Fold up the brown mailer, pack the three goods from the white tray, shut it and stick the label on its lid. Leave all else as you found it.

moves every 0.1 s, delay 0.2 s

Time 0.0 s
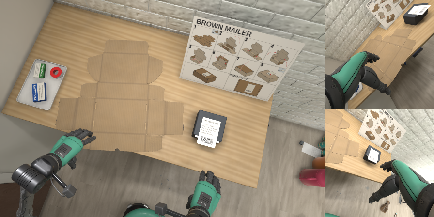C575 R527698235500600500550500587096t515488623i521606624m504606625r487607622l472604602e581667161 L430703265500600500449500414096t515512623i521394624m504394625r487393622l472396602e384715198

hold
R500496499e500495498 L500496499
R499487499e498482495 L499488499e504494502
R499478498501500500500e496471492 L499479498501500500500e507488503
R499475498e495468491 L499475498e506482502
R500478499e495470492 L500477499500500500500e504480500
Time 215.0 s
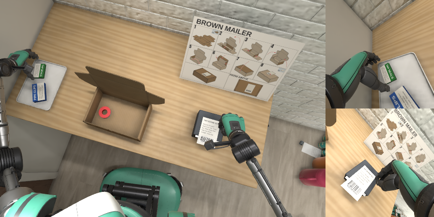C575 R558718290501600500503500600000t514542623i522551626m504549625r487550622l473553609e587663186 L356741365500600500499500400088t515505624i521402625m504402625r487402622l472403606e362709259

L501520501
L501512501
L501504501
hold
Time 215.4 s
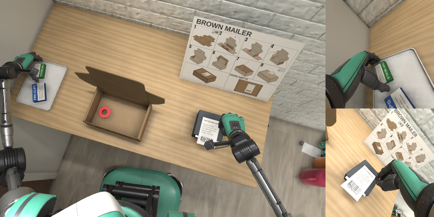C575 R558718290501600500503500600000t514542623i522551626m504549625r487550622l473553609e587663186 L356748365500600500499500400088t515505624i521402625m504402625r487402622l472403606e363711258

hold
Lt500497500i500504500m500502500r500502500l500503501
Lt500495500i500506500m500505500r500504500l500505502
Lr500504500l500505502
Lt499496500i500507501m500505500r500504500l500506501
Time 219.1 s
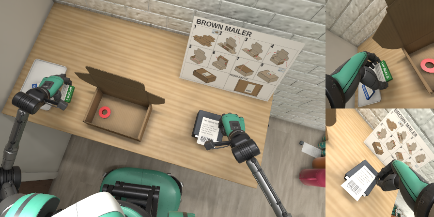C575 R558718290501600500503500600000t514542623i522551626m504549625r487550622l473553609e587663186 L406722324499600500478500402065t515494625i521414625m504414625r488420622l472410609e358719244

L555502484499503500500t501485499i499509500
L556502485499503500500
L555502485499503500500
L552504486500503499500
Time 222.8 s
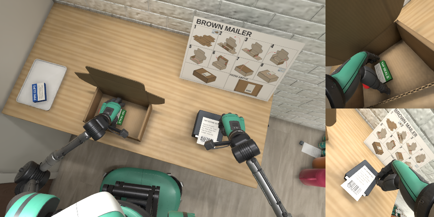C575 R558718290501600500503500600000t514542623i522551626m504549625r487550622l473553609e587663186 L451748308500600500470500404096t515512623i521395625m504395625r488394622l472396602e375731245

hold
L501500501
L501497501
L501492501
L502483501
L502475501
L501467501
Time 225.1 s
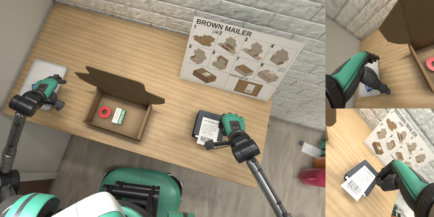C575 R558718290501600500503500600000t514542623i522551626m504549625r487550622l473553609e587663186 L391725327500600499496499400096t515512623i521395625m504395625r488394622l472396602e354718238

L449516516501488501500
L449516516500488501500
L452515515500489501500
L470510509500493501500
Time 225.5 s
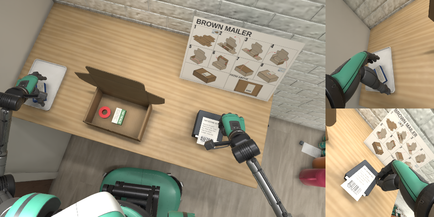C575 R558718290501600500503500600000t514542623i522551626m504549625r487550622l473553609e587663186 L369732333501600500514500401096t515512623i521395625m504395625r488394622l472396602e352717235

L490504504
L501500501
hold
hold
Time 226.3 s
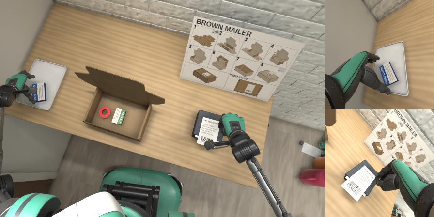C575 R558718290501600500503500600000t514542623i522551626m504549625r487550622l473553609e587663186 L361736336500600500519500402096t515512623i521395625m504395625r488394622l472396602e352717234

L501522504
L501522502
L501519501
L501512501
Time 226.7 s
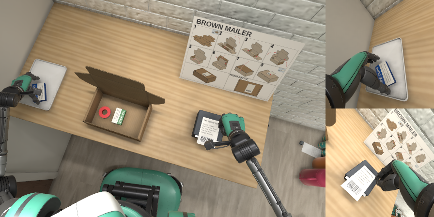C575 R558718290501600500503500600000t514542623i522551626m504549625r487550622l473553609e587663186 L361745338500600500518500402096t515512623i521395625m504395625r488394622l472396602e353720233

hold
hold
hold
Lt500491501i500505501m500505500r500504500l500503502
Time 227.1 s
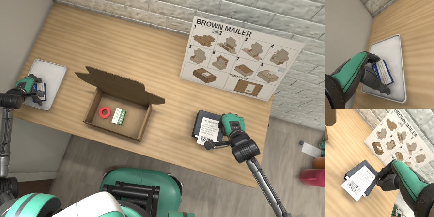C575 R558718290501600500503500600000t514542623i522551626m504549625r487550622l473553609e587663186 L361748338500600500518500402096t515512623i521395625m504395625r488394622l472396602e354721232

hold
Li500506500m500505500r500504500l500503502
Lt500495500i500505500m500505500r500504500l500503502
Lt500494500i500504500m500505500r500504500l500504502
Lt500497500i500505500m500505500r500504500l500504502
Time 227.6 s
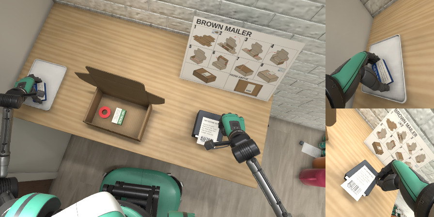C575 R558718290501600500503500600000t514542623i522551626m504549625r487550622l473553609e587663186 L361748338500600500518500402085t515502624i521403625m504401625r488399622l472400605e354721232

Lt500500501i500501500m500501500r500504500
Lt500492501i500502500m500501500r500507500l500505502
Lt500485501i500504501m500502500
Lt500481500i500507501m500504500r500501500
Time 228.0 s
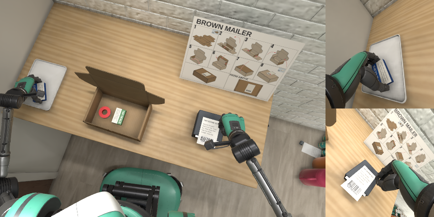C575 R558718290501600500503500600000t514542623i522551626m504549625r487550622l473553609e587663186 L361748338500600500518500402083t515502625i521404625m504404625r488405622l472405607e354721232

L501498501i500508501r500502500
L501494501t499484500m500505500
L501485501500501500500t499485500
L502474500
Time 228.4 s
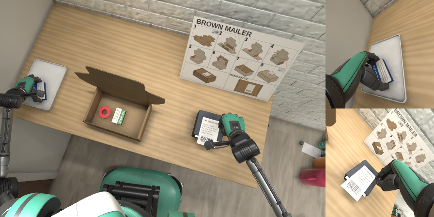C575 R558718290501600500503500600000t514542623i522551626m504549625r487550622l473553609e587663186 L361747338500600500518500402080t515499624i521404625m504404625r487404622l472408608e354721233

L510469498500502500500
L522470495500504500500
L535476491499506500500
L545480488499508500500
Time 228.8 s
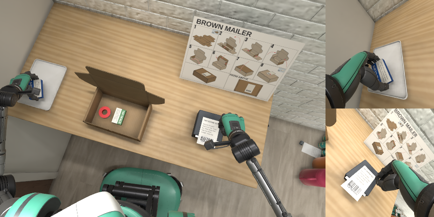C575 R558718290501600500503500600000t514542623i522551626m504549625r487550622l473553609e587663186 L365736336500600500515500401080t515499624i521404625m504404625r487404622l472408608e352718235

L551483486500510500500
L553485485500511500500
L553485485499510500500
L552484485499510499500
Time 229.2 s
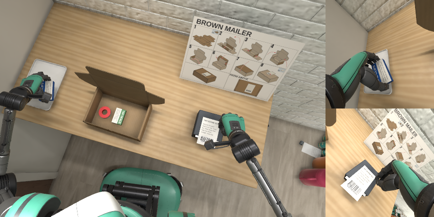C575 R558718290501600500503500600000t514542623i522551626m504549625r487550622l473553609e587663186 L384728330500600501501501400080t515499624i521404625m504404625r487404622l472408608e354718237

L552486485499509499500
L553489485499508499500
L554493485500507500500
L555498485500506500500
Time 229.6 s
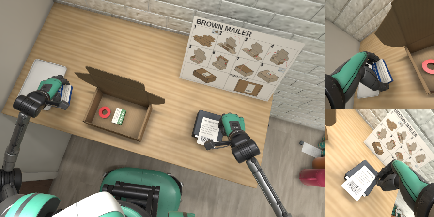C575 R558718290501600500503500600000t514542623i522551626m504549625r487550622l473553609e587663186 L406722323500600500488500401080t515499624i521404625m504404625r487404622l472408608e358719243

L555501485499505500500
L555501485499504499500
L555501485500504499500
L555502485500504500500
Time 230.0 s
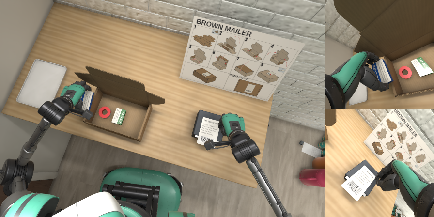C575 R558718290501600500503500600000t514542623i522551626m504549625r487550622l473553609e587663186 L428721316500600500481500402080t515499624i521404625m504404625r487404622l472408608e368722251

L555502485500504500500
L555502485500505499500
L553502485499505499500
L550504486499504500500
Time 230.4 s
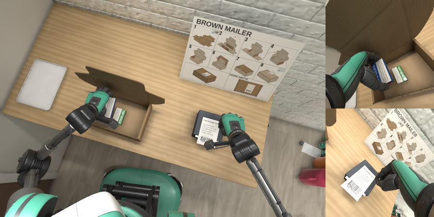C575 R558718290501600500503500600000t514542623i522551626m504549625r487550622l473553609e587663186 L451722309500600500475500403080t515499624i521404625m504404625r487404622l472408608e382725258

L540512488500503500500
L525522493e505506496
L511523497
L503513500
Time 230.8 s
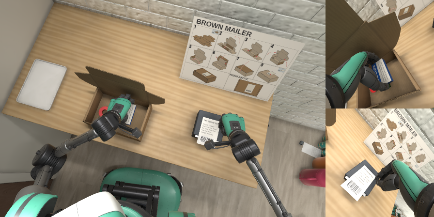C575 R558719290501600500503500600000t514542623i522551626m504549625r487550622l473553609e587663186 L467727304500600500471500404080t515499624i521404625m504404625r487404622l472408608e392726261

hold
hold
hold
L501510501
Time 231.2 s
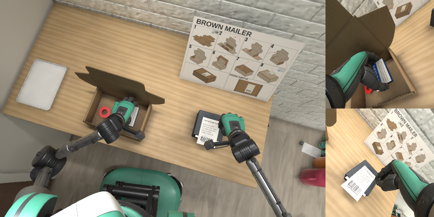C575 R558718290501600500503500600000t514542623i522551626m504549625r487550622l473553609e587663186 L467730303500600500471500404080t515499624i521404625m504404625r487404622l472408608e391727259

L501519501
L500526501
L500527501t498485500m501505500r501504501
L501527500
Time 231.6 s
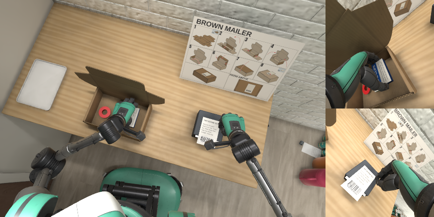C575 R558718290501600500503500600000t514542623i522551626m504549625r487550622l473553609e587663186 L467736304500600500471500404080t515499624i521404625m504404625r487404622l472408608e389729257

L501525500
L501521501r500502500
L501516501
L501509501
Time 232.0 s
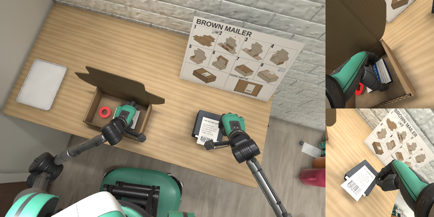C575 R558718290501600500503500600000t514542623i522551626m504549625r487550622l473553609e587663186 L467746303500600500471500404080t514499624i521405625m504404625r488404622l472408608e386732252

Lt501485500i499507501r500503500
L501502500500500501500
hold
hold
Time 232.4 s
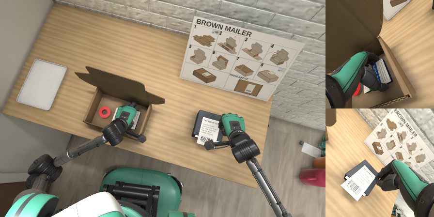C575 R558718289501600500503500600000t514542623i522551626m504549625r487550622l473553609e587663186 L467748303500600500471500404080t514499624i521404625m504404625r488403621l472408608e386732251

Lt501489501i500506501m500503501
Lt500496500i500502500m500501500r500501500
Lt500501500i500499500m500499500r500499500l500499500
Lt500501500i500499500r500498500
Lt500501500i500498500m500498500r500498500l500498499
Lt500502500i500498500m500498500r500497500l500498499
Lt500507500i500496500m500495500r500495500l500494497
Lt501509500i500496500m500493500r500493500l500492497
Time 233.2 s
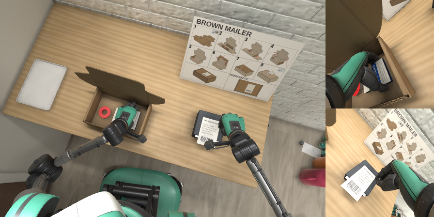C575 R558718290501600500503500600000t514542623i522551626m504549625r487550622l473553609e587663186 L467748303500600500471500404085t514501624i521402625m504401625r488401621l472407608e386732251

Li500497500m500496500r500496500
Lm500499500r500499500l499493496
L501500501r500501500l500496498
L501497501
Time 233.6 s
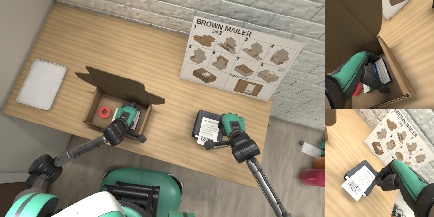C575 R558718290501600500503500600000t514542623i522551626m504549625r487550622l473553609e587663186 L467748303500600500471500404096t515510624i521396625m504395625r488395621l472400605e386732251

L501493501
L501484501
L502475501
L502467501
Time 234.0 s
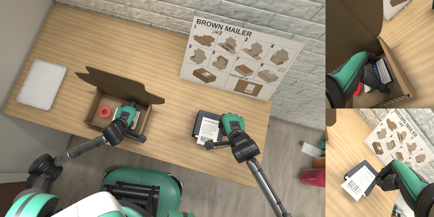C575 R558718290501600500503500600000t514542623i522551626m504549625r487550622l473553609e587663186 L467746303500600500471500404096t515511624i521397625m504396625r488396622l472397603e387731253

L501463500e506489516
L497460500499501500500
L492461500499503499500
L477470503498508498500
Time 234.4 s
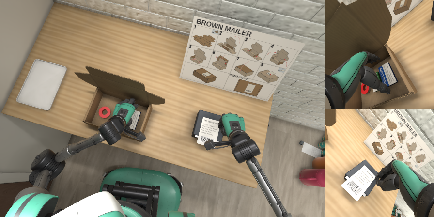C575 R558718290501600500503500600000t514542623i522551626m504549625r487550622l473553609e587663186 L467734303500600500471500404096t515511624i521397625m504396625r488396622l472397603e390729257

L461481507498512497500
L450490510497516496500
L446493511497517496500
L445493511497517496500
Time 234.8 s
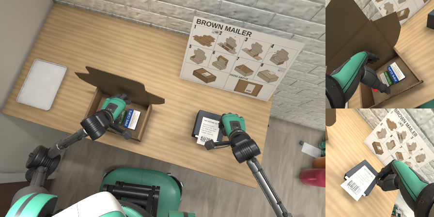C575 R558719290501600500503500600000t514542623i522551626m504549625r487550622l473553609e587663186 L455721304503600498458499409096t515511624i521397625m504396625r488396622l472397603e379725257

L445493511497517496500
L446493511497518496500e471492479
L447493511496517495500e479493485
L452490513495511493500
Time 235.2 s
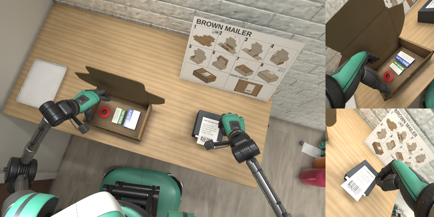C575 R558718290501600500503500600000t514542623i522551626m504549625r487550622l473553609e587663186 L432718308508599492436499423096t515511624i521397625m504396625r488396622l472397603e363721248

L460485516494503491500
L473476522492491487500
L484469525489481483500
L491465527488476481500
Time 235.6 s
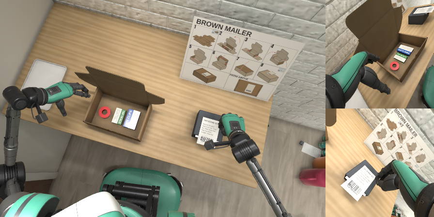C575 R558718290501600500503500600000t514542623i522551626m504549625r487550622l473553609e587663186 L413712314518597484428502431096t515511623i521397625m504396625r488396622l472397603e360718248

L492465527488474481500
L492465526487473481500
L492468524488475482500
L496480516493484489500
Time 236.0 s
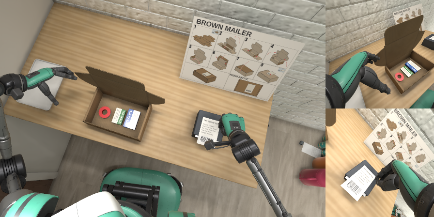C575 R558718290501600500503500600000t514542623i522551626m504549625r487550622l473553609e587663186 L409697325550584480457504410096t515511623i521397625m504396625r488396622l472397603e362715254

hold
L502500501
L501501500500500500500
hold
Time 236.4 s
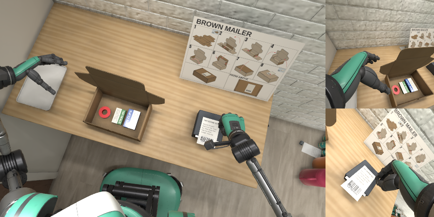C575 R558718290501600500503500600000t514542623i522551626m504549625r487550622l473553609e587663186 L408689330565574483475500403096t515511623i521397625m504396625r488396622l472397603e363714255

hold
B496504498
B489511495
B481518492
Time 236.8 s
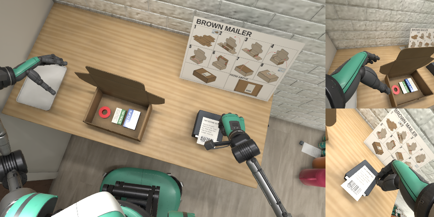C575 R558718290501600500503500600000t514542623i522551626m504549625r487550622l473553609e586663185 L408689330565574483475500403096t515511623i521397625m504396625r488396622l472397603e362714255

B475524490
B469531487
L496499498 B466534486
B465535485
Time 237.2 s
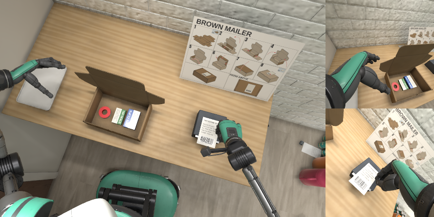C575 R552719280500600500506500600000t514542623i522551626m504549625r487550622l473553609e576663173 L403690324564574481472500404096t515511623i521397625m504396625r488396622l472397603e353714249

B466534486
B469531487
B474525489
B480519491
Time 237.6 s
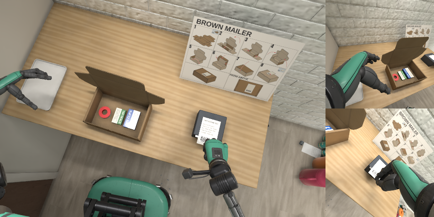C575 R539719263501600500510500600000t514542623i522551626m504549625r487550622l473553609e559663156 L392690314564574479469500405096t515511623i521397625m504396625r488396622l472397603e340714241

B488511495
hold
hold
hold
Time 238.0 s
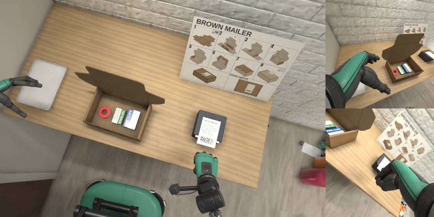C575 R532718255501600500512500599000t514542623i522551626m504549625r487550622l473553609e552663150 L386689308563574478467500406096t515511623i521397625m504396625r488396622l472397603e335714238

hold
hold
hold
hold
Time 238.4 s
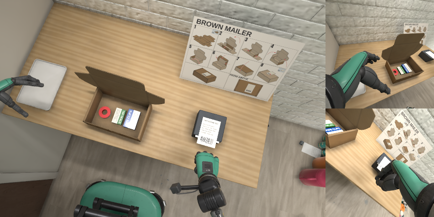C575 R533719256501600500512500599000t514542623i522551626m504549625r487550622l473553609e552663150 L387690309563574477466500406096t515511623i521397625m504396625r488396622l472397603e335714238

hold
R491491515501502507500t500501500i500499500m500501500r500501500l500501500 L509500509500499500500t500493501i500504500m500505500r500505500l500503502
R481480530503503514500t500494501i500505501m500507501r500507500l499506500 L517500516500498500500t500487501i500509500m500511500r500510500l500507504
R477476538504504517500t500485501i501514501m500514501r500514500l499512500 L521500521500497500500t500487500i500512500m500513500r500512500l500509504
